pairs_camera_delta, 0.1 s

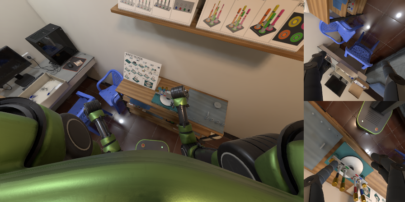R 210 22 822, -5 45 89, -90 37 -24, 79, tips 0 -48 146, 12 47 147, -12 48 146. L -435 97 806, -35 -4 94, -13 99 0, 126, tips 0 75 145, 12 -74 147, -12 -74 147. Base. Camera 989, 0 -44 -90

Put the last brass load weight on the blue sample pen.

done
